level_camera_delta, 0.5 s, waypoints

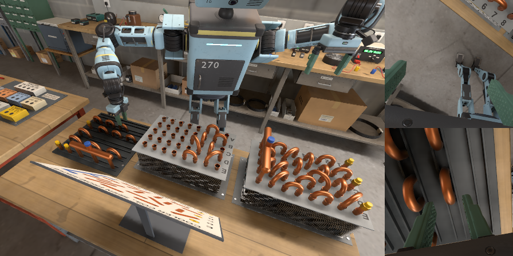R -350 626 727, 0 100 0, 34 0 94, 36. L 508 265 637, 0 100 0, -100 0 -4, 110. Base. Camera 705, 3 67 74, 100 -5 0

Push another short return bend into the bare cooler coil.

R493545503500500500500 L500500500 B500500500
